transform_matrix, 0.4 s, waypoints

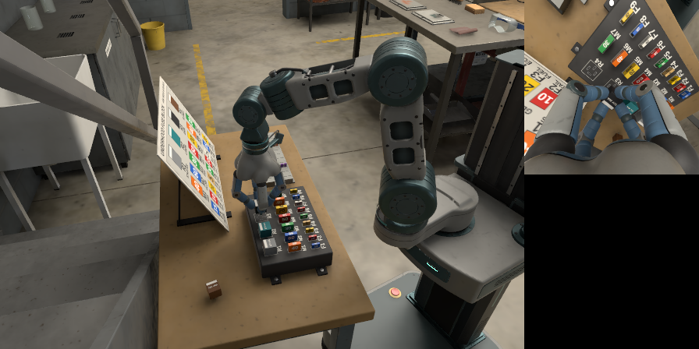R 469 -210 101, 1 2 -100, 28 96 2, 21, tips 0 -20 156, 20 0 157, 0 21 157, -20 0 157. Base. Camera 760 437 745, -33 -71 -62, -89 46 -5
matrix: -0.960 0.280 0.006 0.469 0.280 0.960 0.020 -0.210 0.000 0.021 -1.000 0.101; gripper: 0.021; thumb: 0.000 -0.020 0.156; index: 0.020 0.000 0.157; middle: 0.000 0.021 0.157; ring: -0.020 0.000 0.157
base: 0.000 0.000 0.000

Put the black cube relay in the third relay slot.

matrix: -0.959 0.284 0.010 0.468 0.284 0.959 0.014 -0.210 -0.006 0.016 -1.000 0.090; gripper: 0.006; thumb: 0.000 0.000 0.144; index: -0.012 0.000 0.135; middle: 0.000 -0.012 0.135; ring: 0.012 0.000 0.135
